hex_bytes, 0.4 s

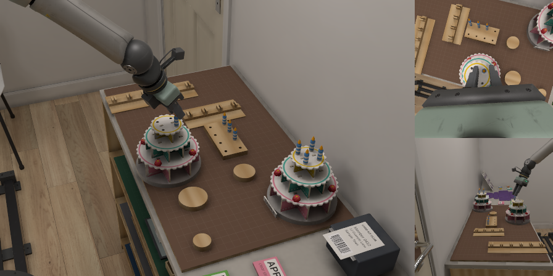R -73 801 1130, 36 88 31, 66 -1 -75, 24. Base. Camera 1004, 1 62 79, 100 -1 0

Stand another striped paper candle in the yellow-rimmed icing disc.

AF87C39CB8167F080BC1B800800800
